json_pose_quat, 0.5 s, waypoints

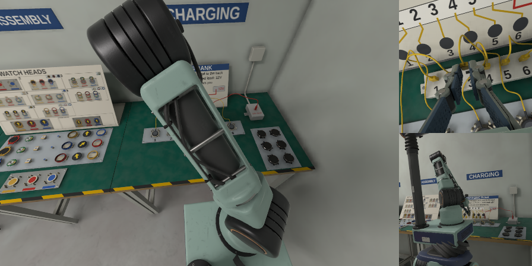R 609 149 89, 64 -1 -77, 1 -100 2, 14. Base. Camera -6 127 651, 60 -7 -79, -11 -99 0
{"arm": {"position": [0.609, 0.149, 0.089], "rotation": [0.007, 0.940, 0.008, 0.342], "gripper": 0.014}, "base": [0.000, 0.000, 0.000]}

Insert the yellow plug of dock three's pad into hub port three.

{"arm": {"position": [0.609, 0.148, 0.078], "rotation": [0.007, 0.939, 0.005, 0.343], "gripper": 0.000}}
